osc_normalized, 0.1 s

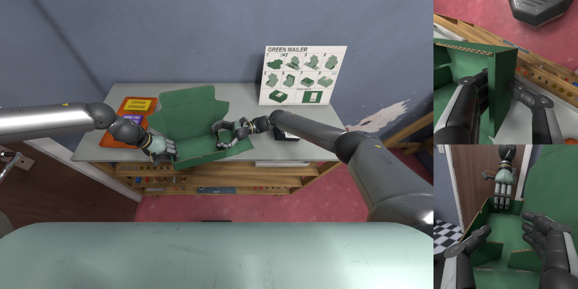R 524 2 908, -28 96 -7, 94 28 21, 54, tips 0 -35 144, 23 36 146, 0 36 146, -23 38 146. L 449 202 873, 12 -37 -92, -28 87 -39, 4, tips 0 10 142, 23 -11 145, 0 -11 145, -23 -11 145. Base. Head 0 57. Camera 122 2 1466, 54 0 -84, 0 -100 0

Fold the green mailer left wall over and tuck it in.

[0.000, 0.000, 0.000, 0.000, 0.000, 0.000, 0.09, 0.000, 0.000, 0.000, 0.000, 0.000, 0.000, 0.000, 0.000, 0.000, 0.000, 0.000, 0.000, 0.001, -0.001, -0.007, 0.106, 0.026, 0.000, 1.00, 0.000, 0.000, 0.000, 0.000, 0.000, 0.000, 0.000, 0.000, 0.000, 0.000, 0.000, 0.000, 0.000, 0.000, 0.000, 0.000, 0.000]
